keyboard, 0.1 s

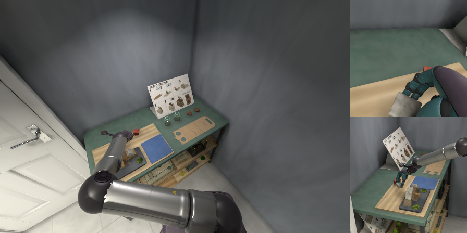R -361 757 514, -36 93 2, 15 3 99, 35, tips 15 21 124, 23 71 125, 6 71 125, -10 40 61, -21 40 55. Camera 839, 0 71 71, 100 0 0

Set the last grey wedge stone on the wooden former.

> d2 r4 s4 q2 j1 x15 little 0 0 -1
